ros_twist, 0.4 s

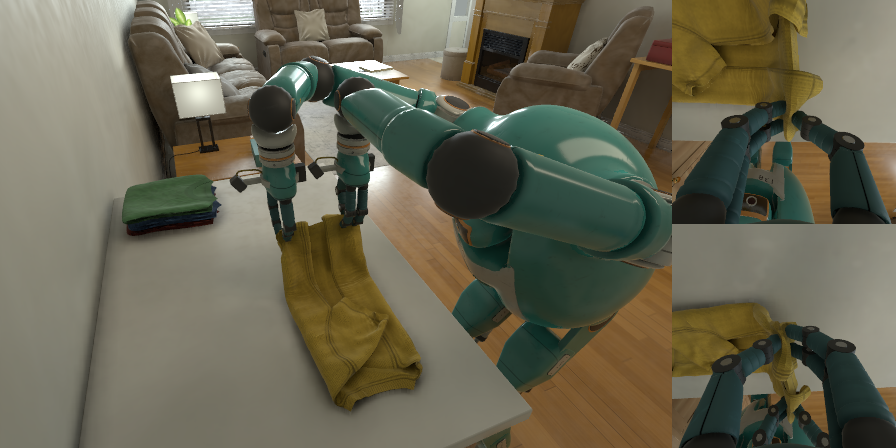R 525 -99 124, -2 -1 -100, -2 -100 1, 1, tips 0 -9 145, 12 9 146, -12 9 146. L 399 -94 124, 4 0 -100, -4 -100 0, 3, tips 0 16 145, 12 -3 147, -12 -4 146. Base. Camera 663 508 555, -31 -77 -56, -93 37 0

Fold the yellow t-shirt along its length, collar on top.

right_twist: {linear: {x: 0.004, y: 0.096, z: 0.044}, angular: {x: -0.03, y: -0.01, z: 0.00}}
right_gripper: {position: 0.000}
right_thumb: {thumb_x: 0.000, thumb_y: 0.000, thumb_z: 0.000}
right_index: {index_x: 0.000, index_y: 0.000, index_z: 0.000}
right_middle: {middle_x: 0.000, middle_y: 0.000, middle_z: 0.000}
left_twist: {linear: {x: 0.005, y: 0.097, z: 0.044}, angular: {x: -0.03, y: 0.02, z: 0.00}}
left_gripper: {position: 0.000}
left_thumb: {thumb_x: 0.000, thumb_y: 0.000, thumb_z: 0.000}
left_index: {index_x: 0.000, index_y: 0.000, index_z: 0.000}
left_middle: {middle_x: 0.000, middle_y: 0.000, middle_z: 0.000}
cmd_vel: {linear: {x: 0.000, y: 0.000}, angular: {z: 0.000}}
